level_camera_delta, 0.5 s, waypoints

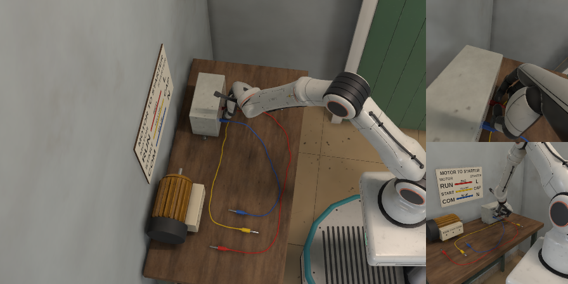R -63 1800 1046, -42 91 -6, 23 17 96, 0, tips 21 53 154, 28 79 157, 9 64 89, -14 61 79, -31 59 72. Base. Camera 1848, -6 89 45, 100 6 0

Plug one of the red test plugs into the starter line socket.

R503500498500500501500t506520489i502480487m500500500r500500499l501500500 B500500500
